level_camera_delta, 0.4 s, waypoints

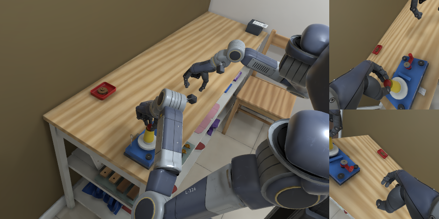R 228 646 892, 0 100 0, -93 0 37, 45, tips 15 17 124, 24 77 125, 6 77 125, -10 40 66, -22 39 59. L 47 669 656, 0 100 0, 48 0 -88, 17, tips 15 -28 125, 24 -60 125, 6 -60 125, -10 -43 56, -22 -42 51. Base. Camera 820, 10 66 74, 99 -15 0

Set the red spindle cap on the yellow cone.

R500500501500501500501t500500500i500501500m500500500r500499500l500500500 L500501500500500500511t500506500i500492500m500492500r500501502l500501502 B500500500
